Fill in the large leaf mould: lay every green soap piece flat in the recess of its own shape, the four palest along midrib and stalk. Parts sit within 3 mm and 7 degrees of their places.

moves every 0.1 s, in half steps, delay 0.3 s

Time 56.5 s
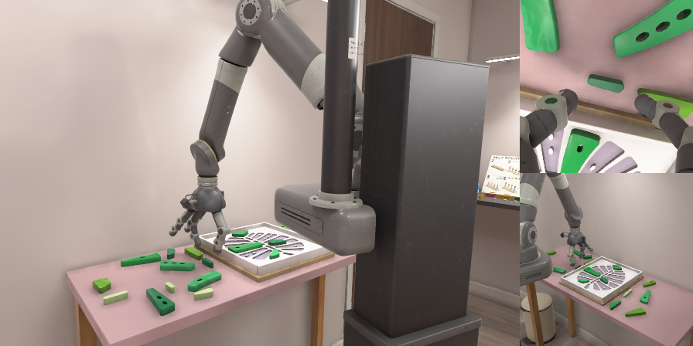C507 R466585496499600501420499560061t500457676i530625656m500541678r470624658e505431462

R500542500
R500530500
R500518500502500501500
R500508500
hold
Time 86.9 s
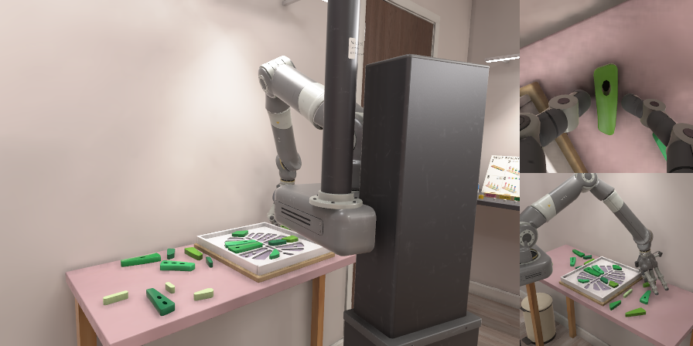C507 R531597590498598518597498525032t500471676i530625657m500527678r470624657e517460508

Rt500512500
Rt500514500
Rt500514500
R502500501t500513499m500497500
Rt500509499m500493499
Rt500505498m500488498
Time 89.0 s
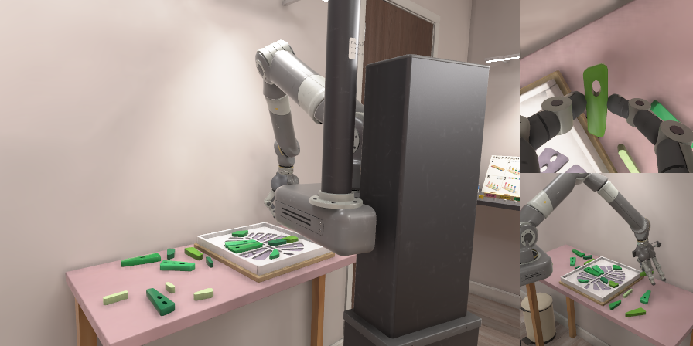C507 R529583587498598518598498519019t500467672i530626656m500510675r470626655e515451501

R437502409500544497500
R440506413498544496500
R447512424498538496500
R461532444498528499500
R478546466498516499500
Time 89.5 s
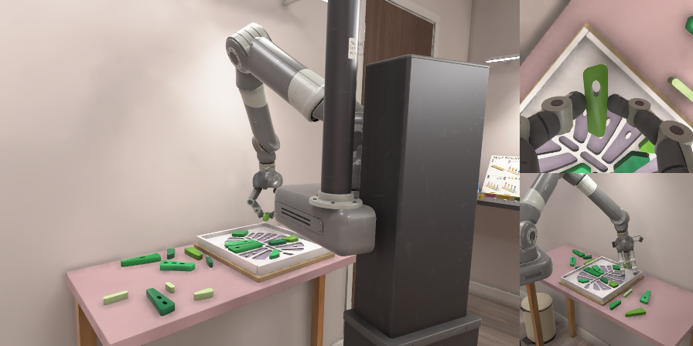C507 R512578562507598517597497477019t500467672i530626656m500510675r470626655e497447478

R492540487498508499500
R498524496
R498510499
hold
hold
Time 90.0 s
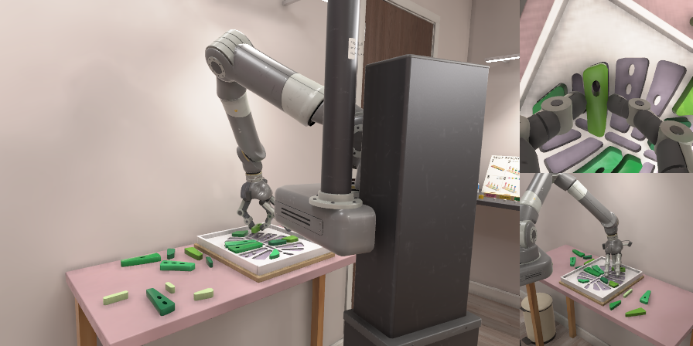C507 R505586551512598515591495459019t500467672i530626656m500510675r470626655e485454467

hold
R506506499500498500500
R508512499
R506514499501498498500
R501514498
R498510499
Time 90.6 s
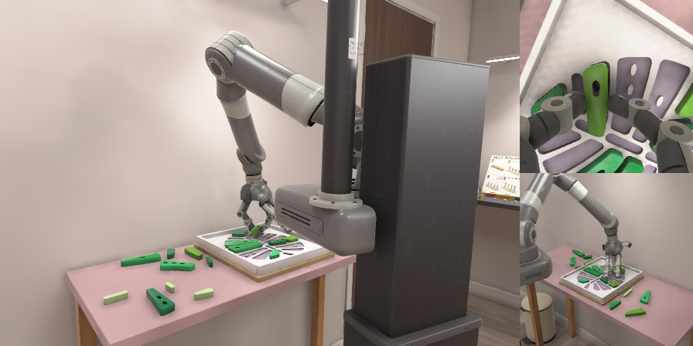C507 R505588551511598514591495459019t500467672i530626656m500510675r470626655e485455468

R500506500
hold
hold
R500500500
hold
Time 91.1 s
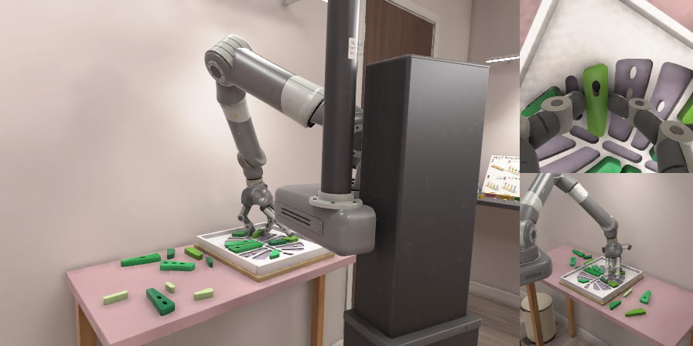C507 R506591551512598515592495460019t500467672i530626656m500510675r470626655e485456469

Rt500492506m500508502
Rt500494505m500511502
Rt500496505m500511502
Rt500496503m500507502
Rt500495502m500499500
Rt500494501m500496500
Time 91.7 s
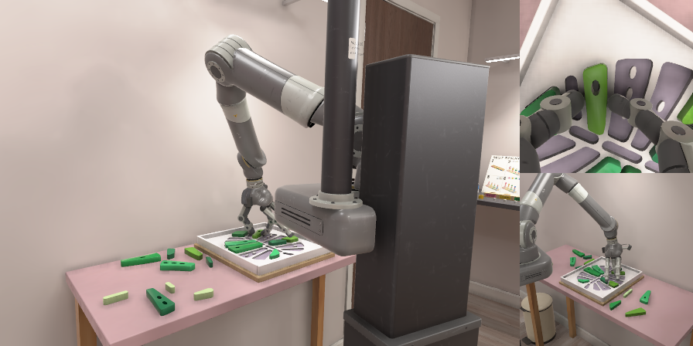C507 R506591551512598515592495460024t500464674i530626656m500512675r470626655e485456469

Rt500494500
Rt500493498
Rt500494497
Rt500494497m500499500
Rt500495498
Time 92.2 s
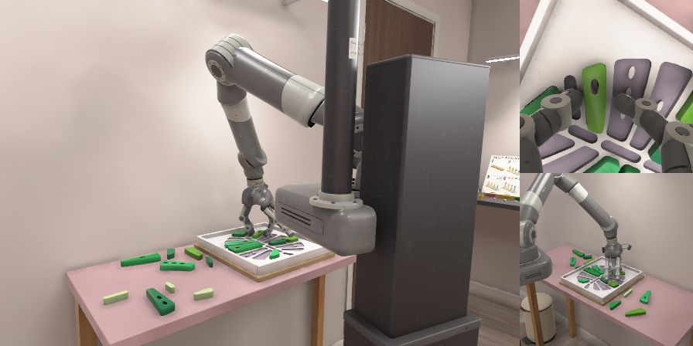C507 R506591551512598515592495460032t500462677i530626656m500517677r470626655e485456469

Rt500497500
Rt500499503
R497498500t500505503i500499501m500518501r500498502
R500482500t500496503m500527501
R506462499t500484502m500533501
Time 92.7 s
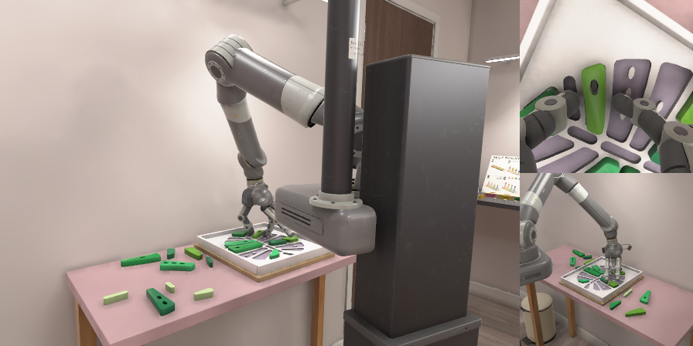C507 R506591551512598515592495460033t500460673i530626656m500516677r470626655e485456469

R517444497499502502500t500482500m500525500
R533440492499508502500
R558462485496514502500t500493499
R581488480492520504500
R600500479494524505500
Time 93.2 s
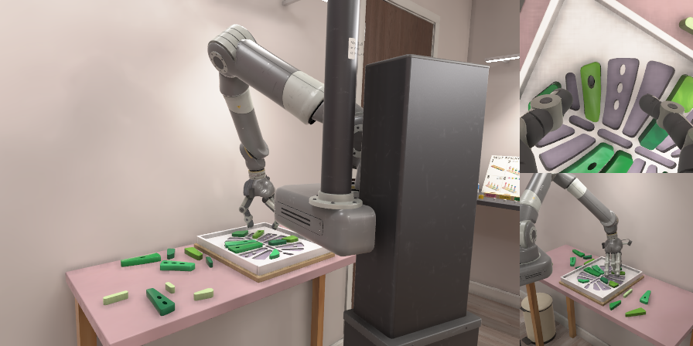C507 R507584550511598515591495460073t500451677i530625657m500547678r470624657e487451466

R608502478494526505500
R609500473492528507500
R609500473492528507500
R611500474494528508500
R609504473495526506500
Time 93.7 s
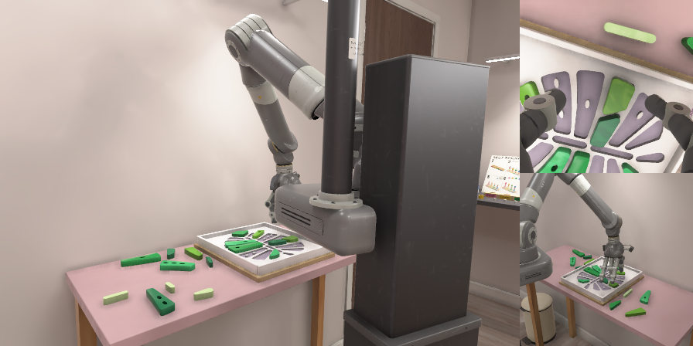C507 R530579545510599508582497443086t500444676i530625657m500553678r470624657e497443472

R602516476495524506500
R591526477495522506500
R566526484496518505500
R540520490499512502500
R516508495
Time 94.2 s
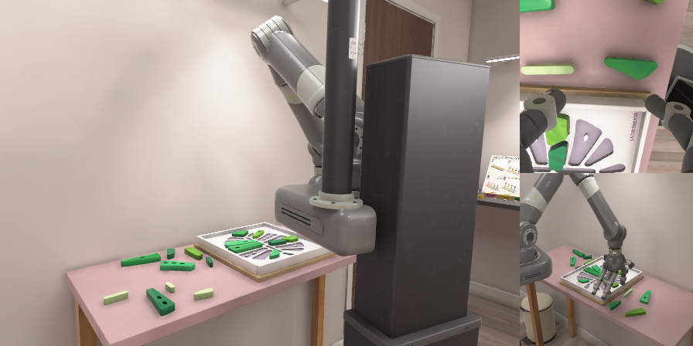C507 R562581537502600501563499423086t500444676i530625657m500553678r470624657e512439487

R504502498
hold
hold
R499520502
R497542500499502502500
R500548500
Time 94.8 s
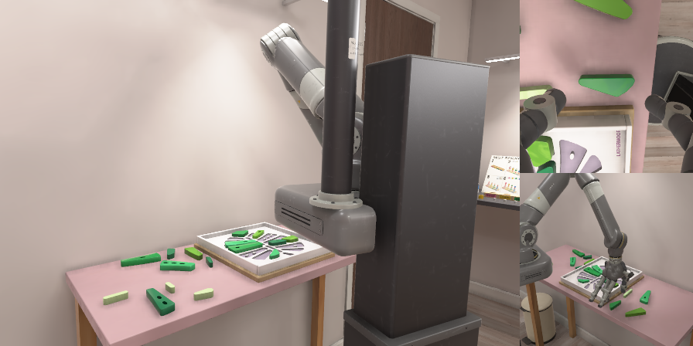C507 R570585535501600500557499418086t500444676i530625657m500553678r470624657e519441494

R500542500
R498532499
R500520500
R500508500
hold
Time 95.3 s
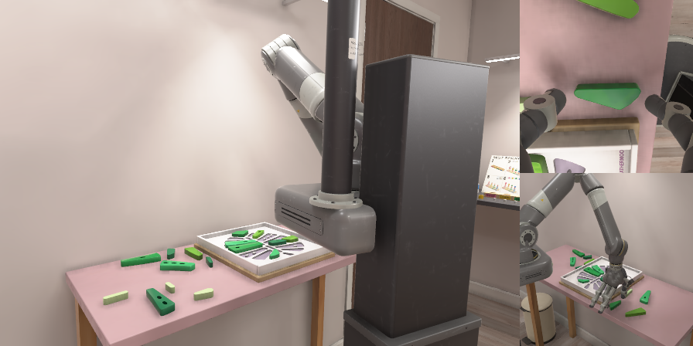C507 R570595535500600499557499418086t500444676i530625657m500553678r470624657e519448501

hold
R500500500
Rt500507500i500501499m500491500r500502498
hold
Rt500507500
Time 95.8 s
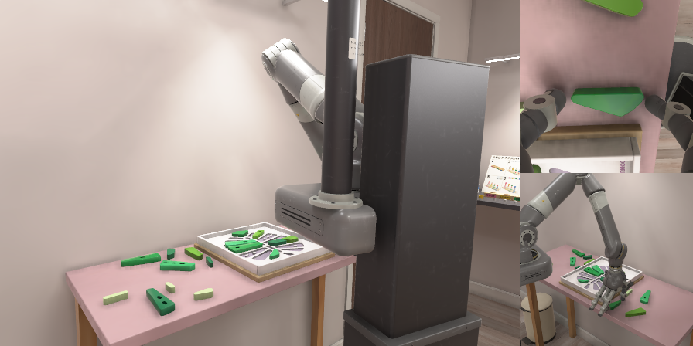C507 R570597535500600499557499418086t500444676i530625657m500553678r470624657e520449503

hold
Rt500504500m500497500
Rt500506499m500495500
Rt500507499m500494500
Rt500508499m500492500
Rt500508499m500490500
Rt500507500m500488500
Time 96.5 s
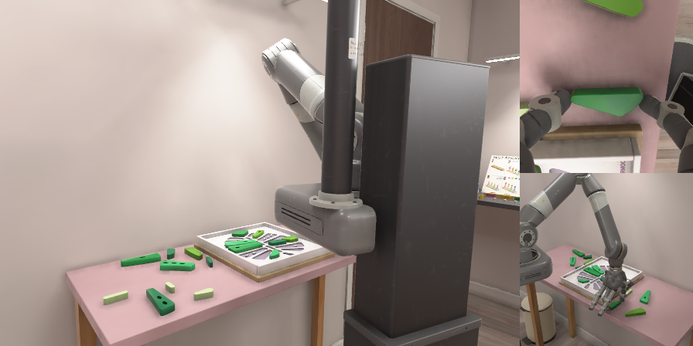C507 R570597535500600499557499418073t500450676i530626656m500546678r470626655e520449503

hold
hold
R500490500
R500474500
R497450498500498500500
R491432496500494500500
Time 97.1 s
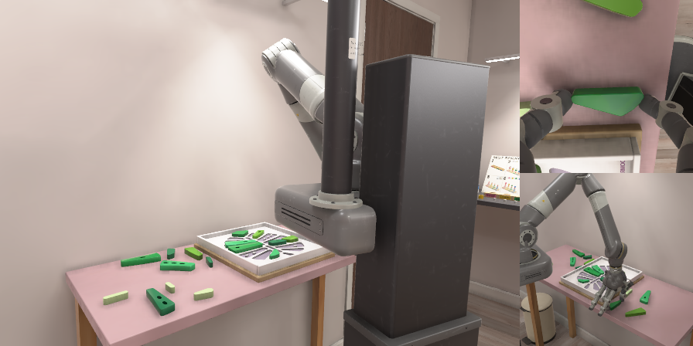C507 R570597535500600499557499418071t500451676i530626656m500546679r470626655e520449502

R474428488500480500500
R455438477498462499500
R433464466498444499500
R418488460498432499500
R410500457498428499500
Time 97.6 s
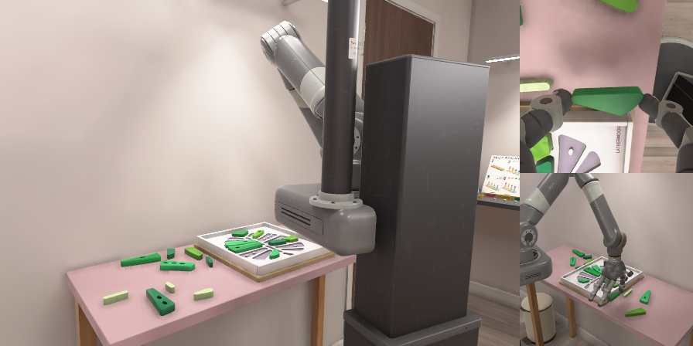C507 R567583534500600500563500422071t500451676i530626656m500546679r470626655e519439491

R412502455498428499500
R418504457498432499500
R426508463498438499500
R446528473499456502500
R467542484499474502500
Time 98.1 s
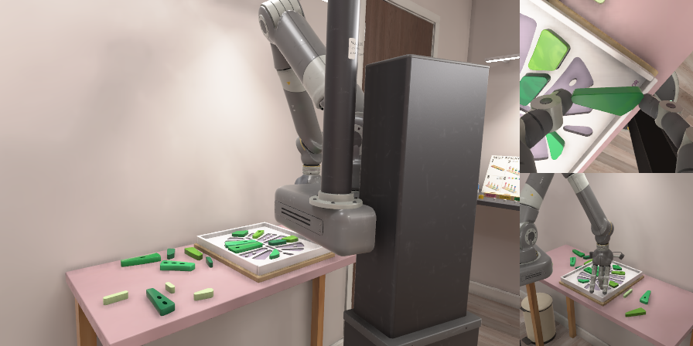C507 R548578524502600500594498467071t500451676i530626656m500546679r470626655e517428474

R486538492
R496522499499498502500
R500510500
hold
hold
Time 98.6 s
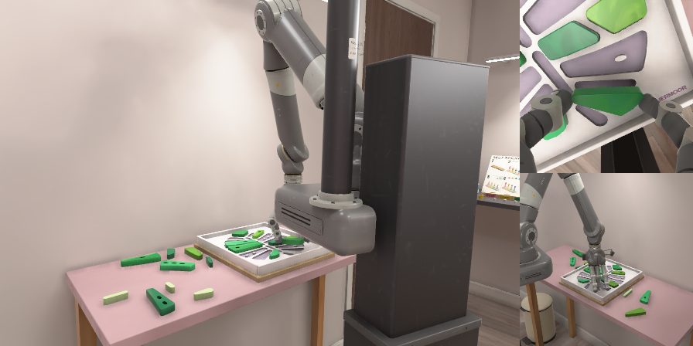C507 R533585516503600500599497510071t500451676i530626656m500546679r470626655e515429473

hold
R501504498503500500500
R501508498
R501510498
R500510500
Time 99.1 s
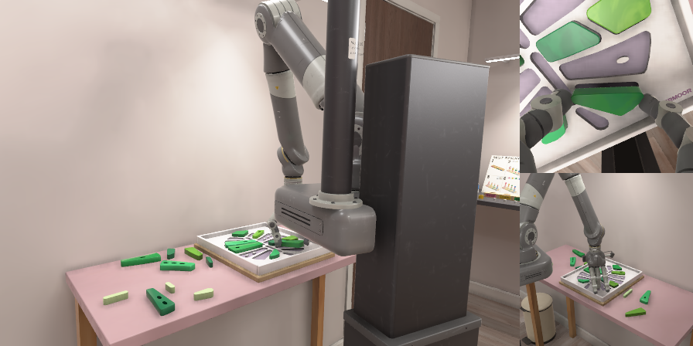C507 R532587516502600499599498510071t500451676i530626656m500546679r470626655e515430475

R500508500
R500504500
hold
R500500500
hold
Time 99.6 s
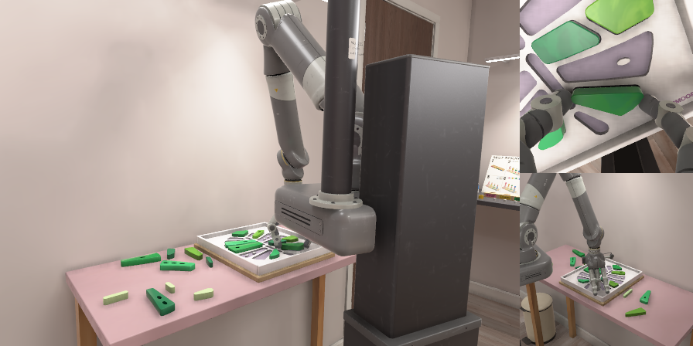C507 R533590516502600501599497510071t500451676i530626656m500546679r470626655e515431477

hold
Rt500489500m500507500
Rt500484499m500511499
Rt500480498m500514499
Rt500492499m500506499
Rt500503500m500498500
Rt500509501m500494500
Rt500509501m500494500
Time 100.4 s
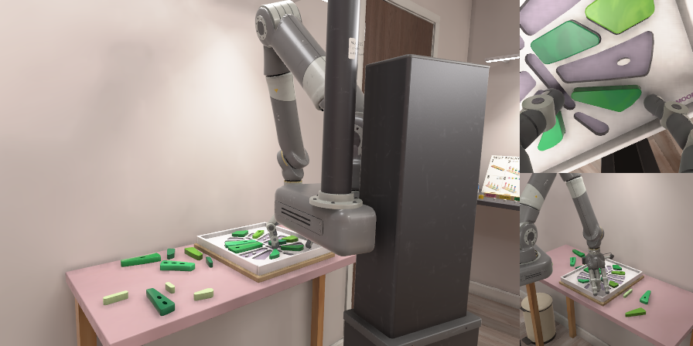C507 R533590516502600501599497510092t500439676i530626656m500555679r470626655e515431478

hold
hold
hold
hold
R500482500t500491500i500499501m500512500r500498502
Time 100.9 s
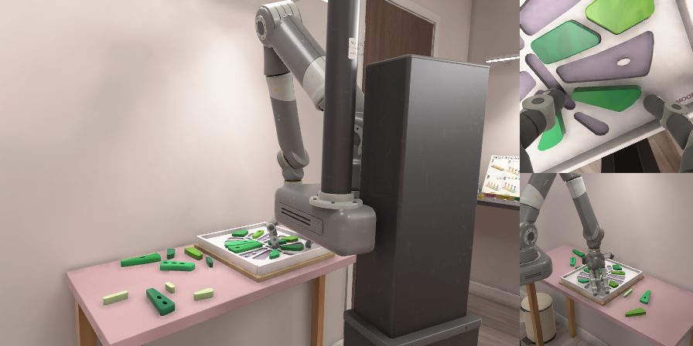C507 R533590516502600501599498510083t500444676i530626656m500551678r470626655e515431478

R502460501500498500500
R512450507502488501500
R527452515502476501500
R543470529502462501500
R556490539504448501500
R561500542504444501500t500499500
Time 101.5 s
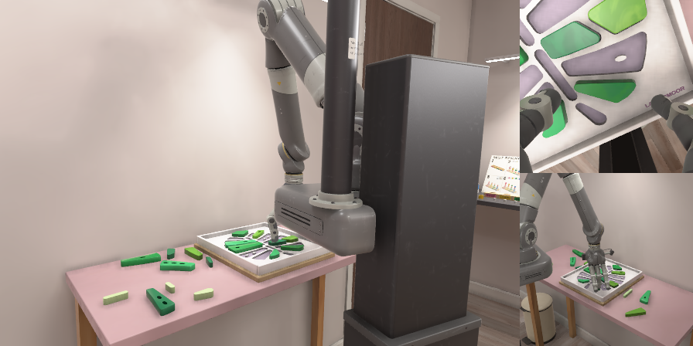C507 R533584516502600501599498512099t500438676i530625656m500560679r470625657e518426472

R562502541503446502500
R560500539505446504500
R560500539505446504500e566502536
R562500541504446505500
R562500541502444504500
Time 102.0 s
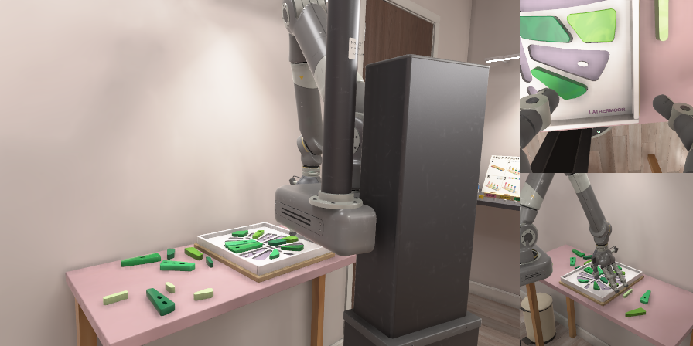C507 R546579525499600505585498553103t500436676i530625657m500562678r470624657e534423479

R565500543502442504500
R569500548502436507500
R577500554501430508500
R583510556500426507500
R583524556500426507500
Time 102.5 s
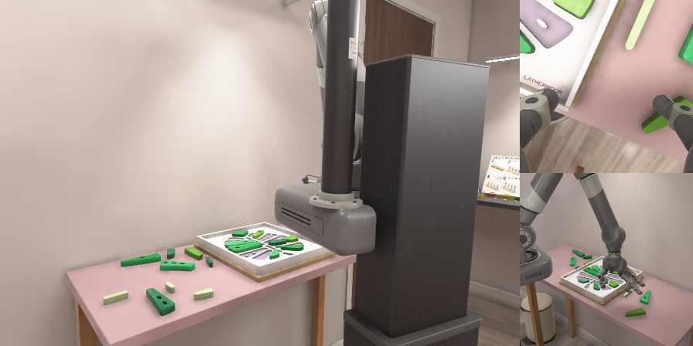C507 R565579538492600505540499592103t500436676i530625657m500562678r470624657e552425489

R566528546500440507500
R545524530499460504500
R522514514502480501500
R506504505
hold
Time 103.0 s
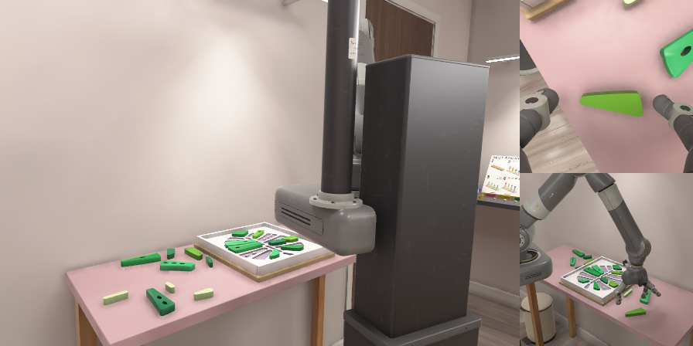C507 R586583552484599496474500597103t500436676i530625657m500562678r470624657e573435502

R500500500500500500500
hold
hold
R498512499
R498532499501502498500
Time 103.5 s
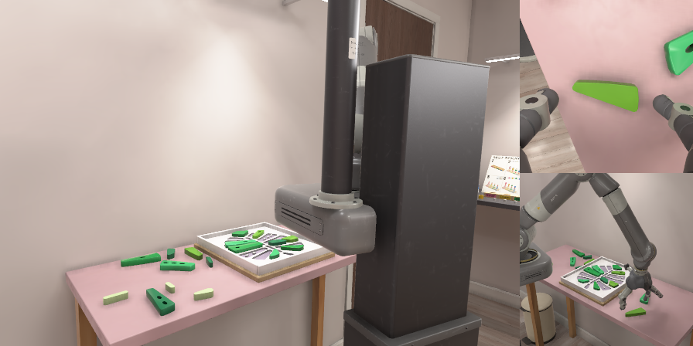C507 R589585554483598495466499594103t500436676i530625657m500562678r470624657e576438504

R500544500
R500544500
R500534500
R500524497
R500512500
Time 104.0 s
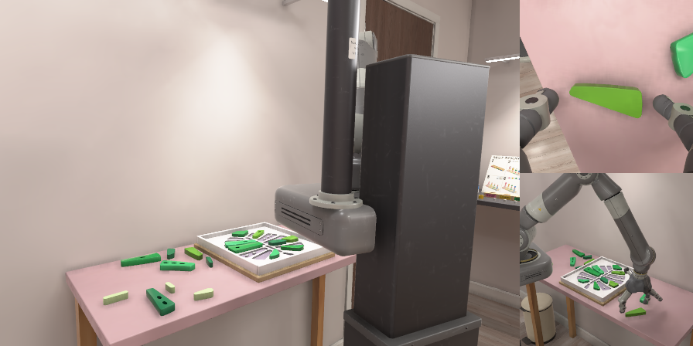C507 R589591554484599495466499594103t500436676i530625657m500562678r470624657e577442507

R500504500
R500500500
hold
Rt500502500i500501499m500498500r500502498
Rt500506500m500492500
hold
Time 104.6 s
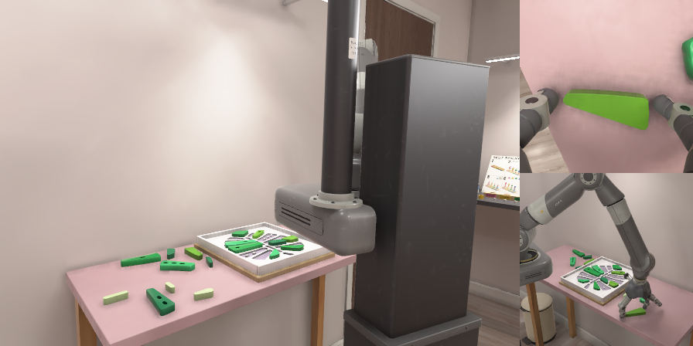C507 R589597554484599495466499594103t500436676i530625657m500562678r470624657e578445509

Rt500504500
hold
Rt500502500
Rt500504499m500497499
Rt500506499m500496499
Rt500506498
Rm500495499
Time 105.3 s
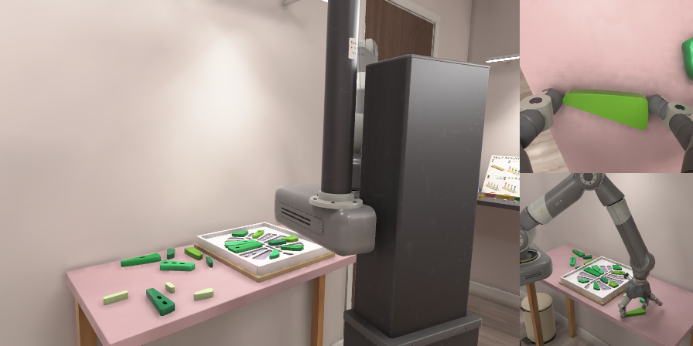C507 R589597554484599495466499594092t500440676i530626656m500556678r470626655e578445509

Rt500504499m500493499
Rt500502501m500491500
Rt500500503m500490501
Rt500499503m500489501
R500492500
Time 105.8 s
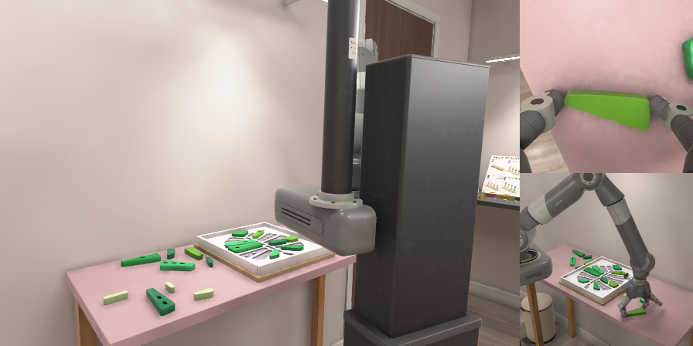C507 R589597554484599495466499594089t500443674i530626656m500556677r470626655e578445509

R500482500
R498462499500498500500e483476483
R494438495500494500500
R478420486500480500500
R456410472500460500500
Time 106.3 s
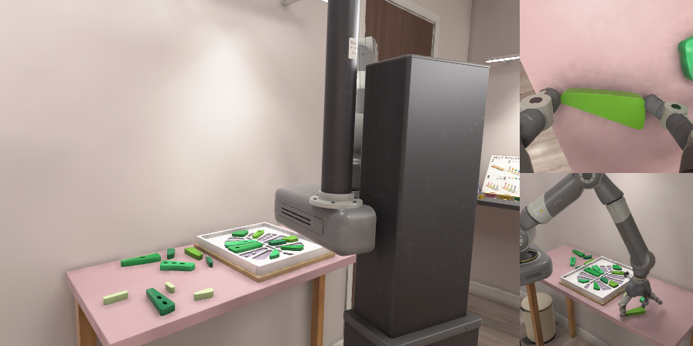C507 R589595554484599495466499594089t500438677i530626656m500551678r470626655e578444509

R430432456498438499500
R408470443498418499500
R396494436498406499500
R394500435498404499500
R393500433497406500500
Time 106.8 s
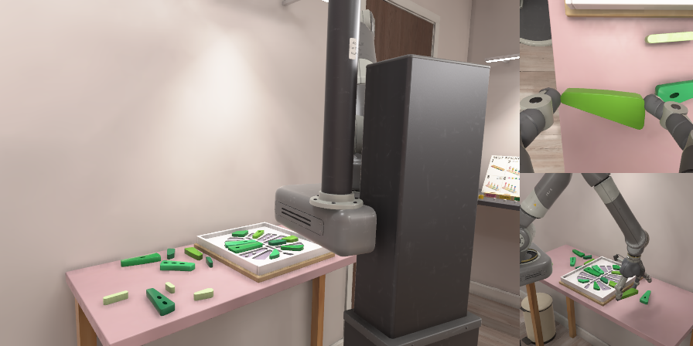C507 R579576548486599492440498580089t500438677i530626656m500551678r470626655e570430496

R393500433497406500500
R395500433500404500500
R395500433500404500500
R394498432497406500500
R395500433497408500500
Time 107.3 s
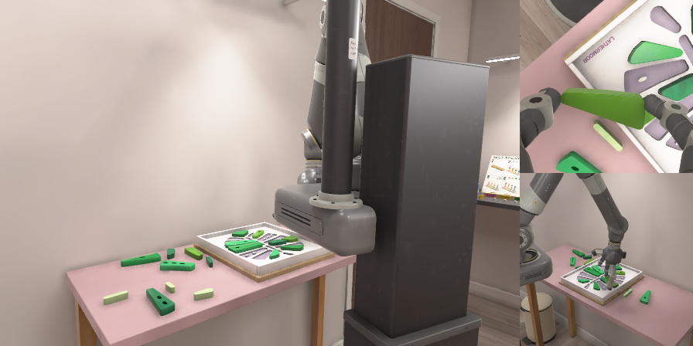C507 R551575530499599484400499501089t500438677i530626656m500551678r470626655e558424488

R401512435499412502500
R406526439502418501500
R427540451500434500500
R451550469499458502500e443528520
R476544485499478502500e459524519
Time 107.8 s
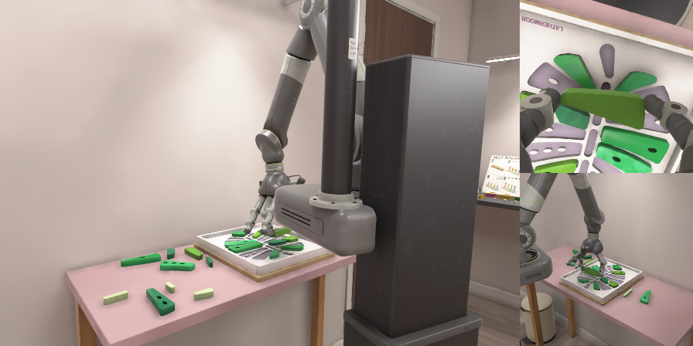C507 R522576511512599489438499422089t500438677i530626656m500551678r470626655e545422482

R492528494
R500514500
hold
hold
hold
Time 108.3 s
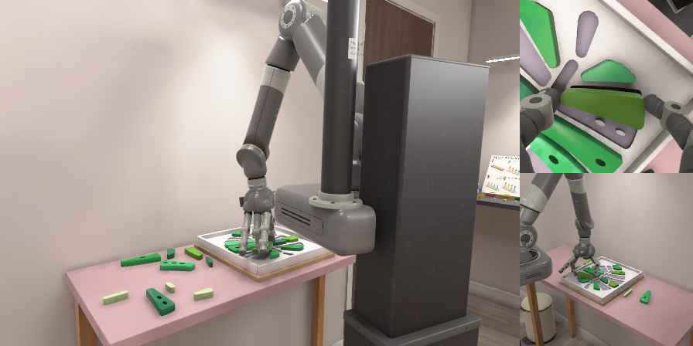C507 R510587503516599494471499404089t500438677i530626656m500551678r470626655e532428486

R498502496502498501500
R495508494
R496510495502498501500
R498510499
R500508500
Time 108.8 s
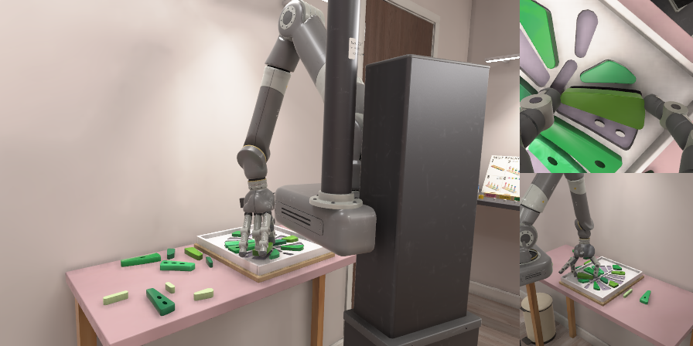C507 R510588503515599495471499404089t500438677i530626656m500551678r470626655e531428486

R500506500
hold
hold
hold
R500500500
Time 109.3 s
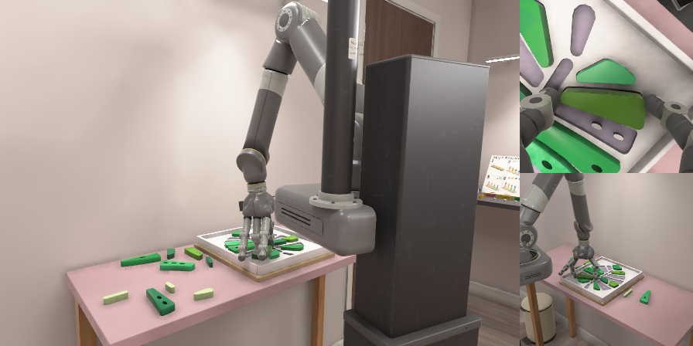C507 R510590503515599495472500404089t500438677i530626656m500551678r470626655e529430487

R502500501500498497500
hold
hold
hold
Rt500485498m500504500
Rt500481497m500505500
